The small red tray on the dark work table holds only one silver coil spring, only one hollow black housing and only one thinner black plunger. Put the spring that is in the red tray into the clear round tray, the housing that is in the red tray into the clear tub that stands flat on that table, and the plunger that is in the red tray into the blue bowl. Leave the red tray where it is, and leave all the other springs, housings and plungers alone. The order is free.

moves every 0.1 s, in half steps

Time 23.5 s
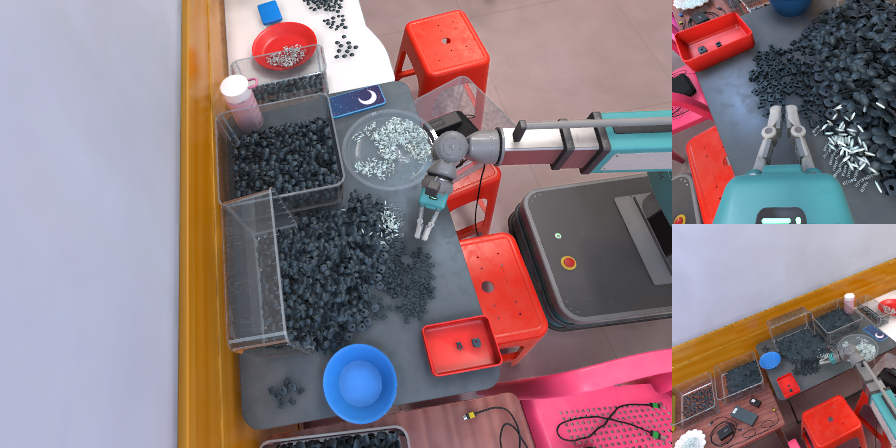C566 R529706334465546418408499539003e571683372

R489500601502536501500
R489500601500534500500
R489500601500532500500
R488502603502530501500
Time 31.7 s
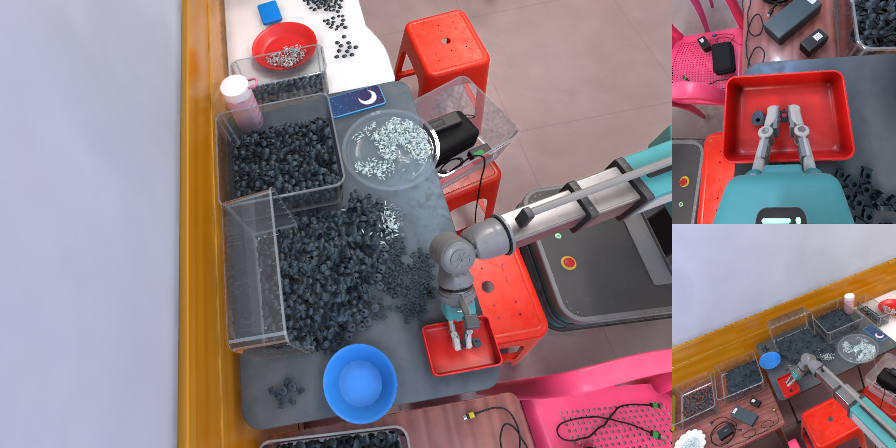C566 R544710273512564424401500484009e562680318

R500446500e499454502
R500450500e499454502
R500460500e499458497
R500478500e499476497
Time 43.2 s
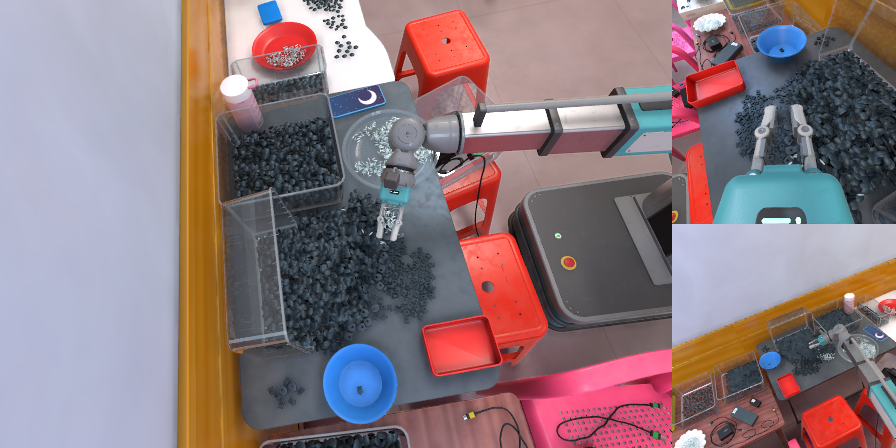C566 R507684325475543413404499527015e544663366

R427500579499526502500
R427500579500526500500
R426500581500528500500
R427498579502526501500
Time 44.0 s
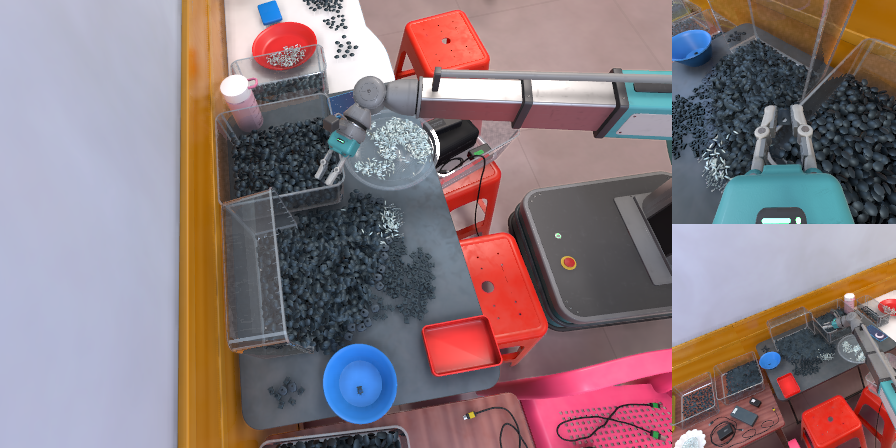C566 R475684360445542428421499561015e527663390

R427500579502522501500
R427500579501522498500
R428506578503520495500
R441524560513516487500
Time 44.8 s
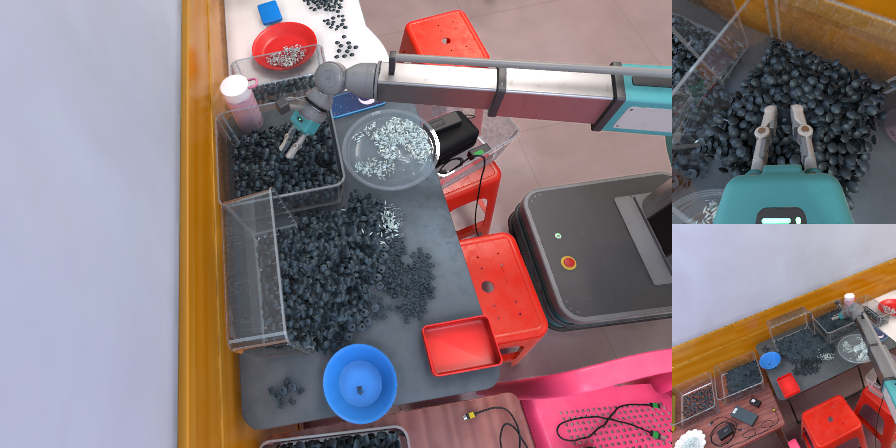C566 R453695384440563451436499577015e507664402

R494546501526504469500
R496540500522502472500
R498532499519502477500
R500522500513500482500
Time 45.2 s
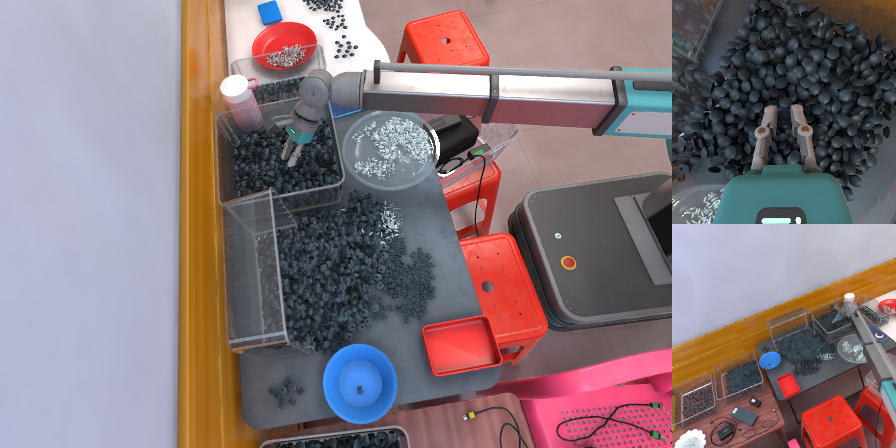C566 R452702384452580463438499578015e499664396

R500512500510500487500
R500506500
hold
hold
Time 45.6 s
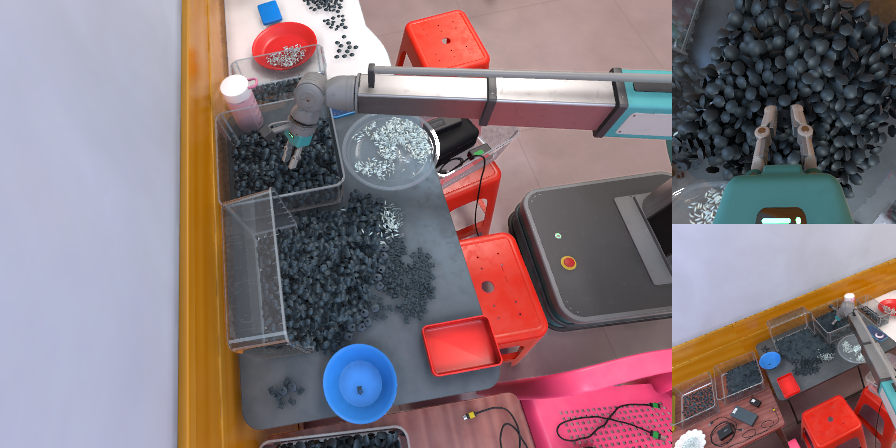C566 R452705384458585468438499578015e497663394

hold
hold
hold
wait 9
R498500499500500500510
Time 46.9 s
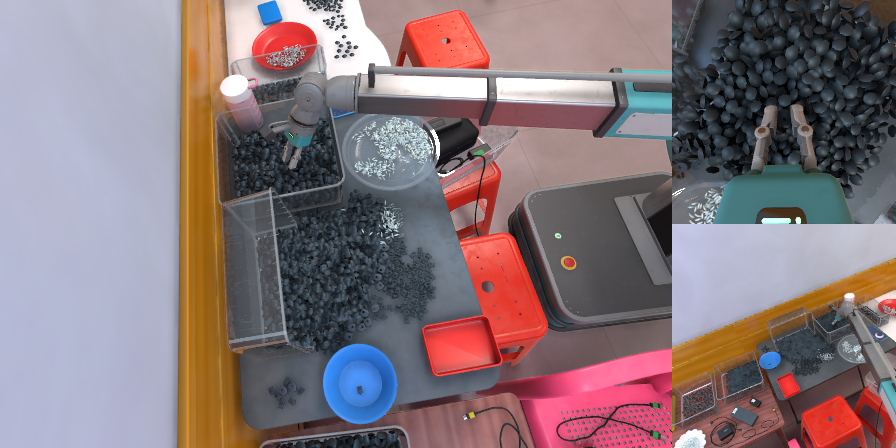C566 R452705384458585468438499578015e497663394

hold
hold
hold
hold
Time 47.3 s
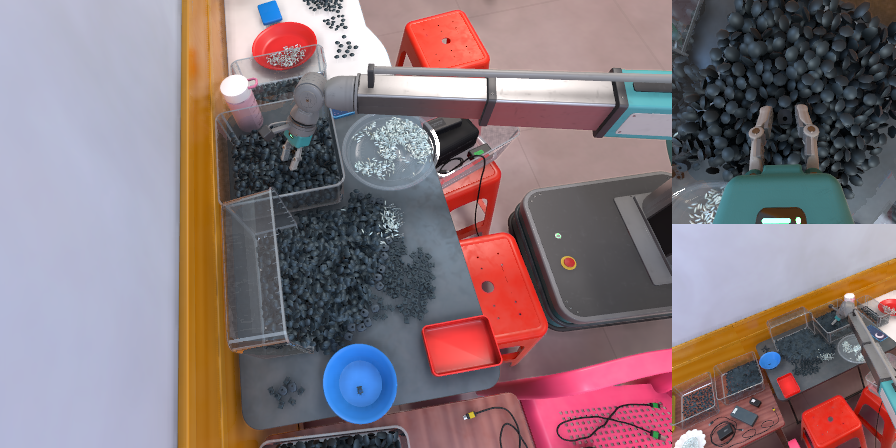C566 R452705384458585468438499578025e497663394

hold
hold
hold
hold
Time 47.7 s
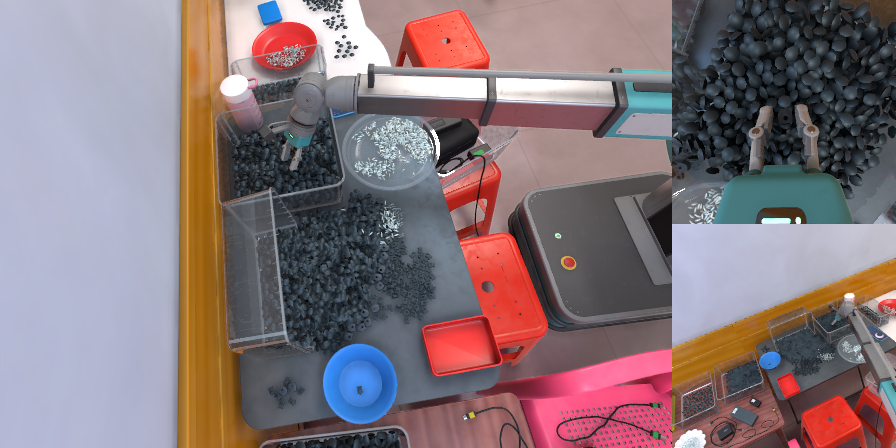C566 R452705384458585468438499578025e497663394

hold
R502494501498500503500
R503490502493500507500
R504482500489500514500
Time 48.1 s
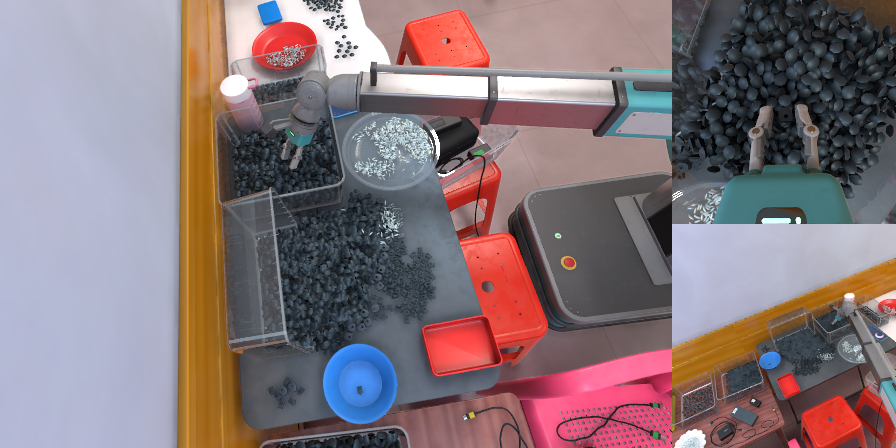C566 R452704384456583466438499578025e498663395

R503474499483498520500
R503464502480498525500
R502458504478500528500
R503454502478500528500
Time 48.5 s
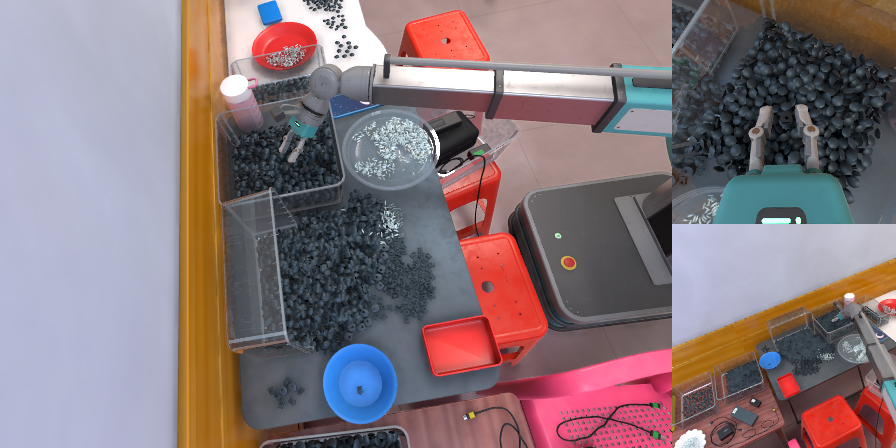C566 R453697385443569456437499578025e505663400

R504450500477500530500
R510446506475500529500
R519446514476500527500
R536458529483500520500
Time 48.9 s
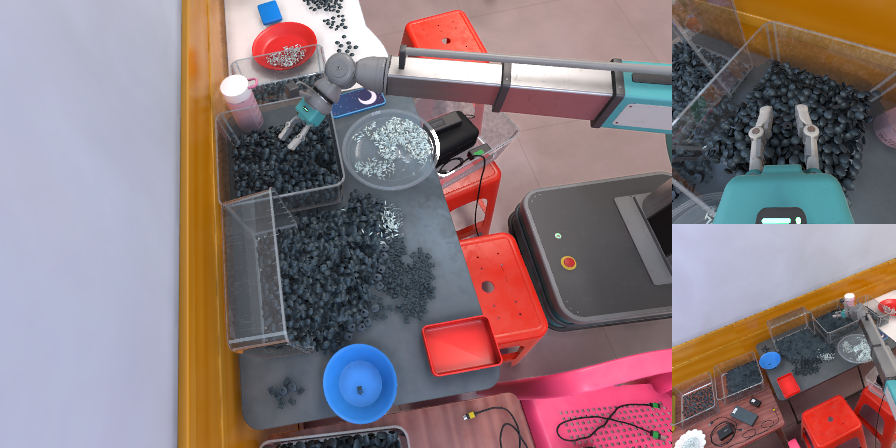C566 R456685387430545445438499578025e513663406

R548474540490500513500
R543486536496498507500
R530494523
R514500511500500500500
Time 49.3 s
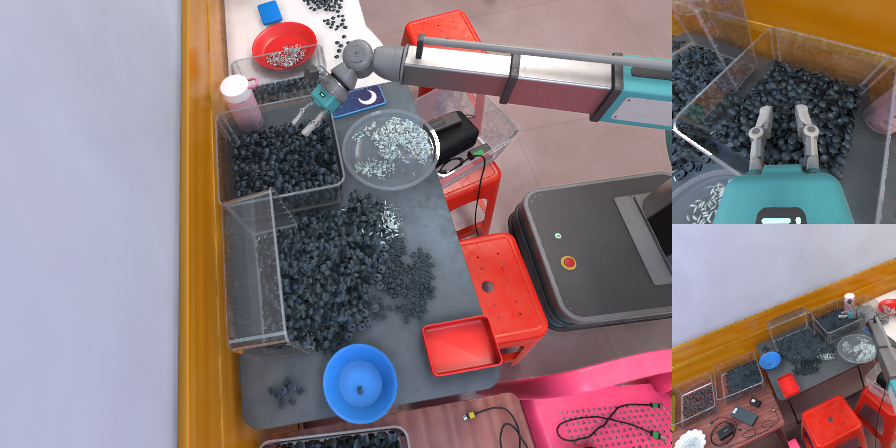C566 R463683393428540443437498578025e523663413

hold
hold
hold
hold
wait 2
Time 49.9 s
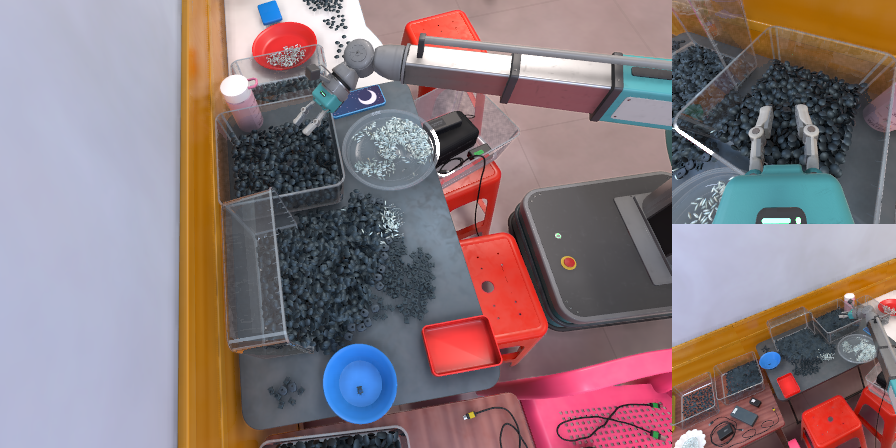C566 R464683393428540443438499578025e523663413

hold
hold
hold
hold
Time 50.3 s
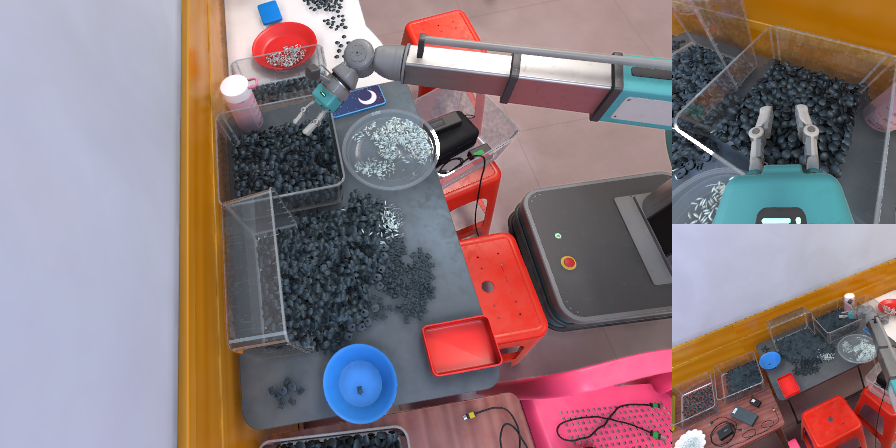C566 R464683393428540443438499578025e523663413

hold
hold
hold
hold
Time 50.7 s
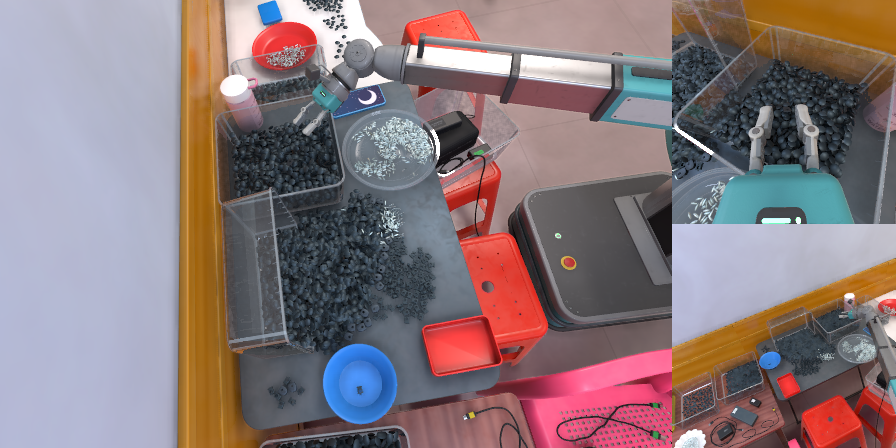C566 R464683393428540443438499578025e523663413

hold
hold
hold
hold
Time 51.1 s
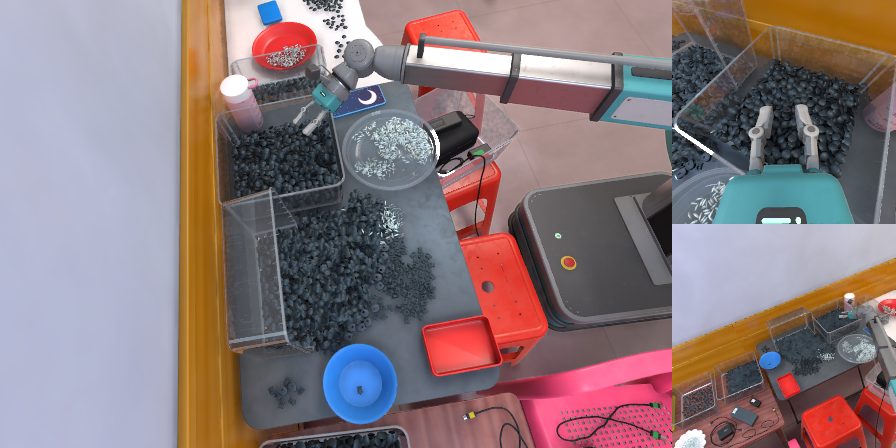C566 R464683393428540443438499578025e523663413

done
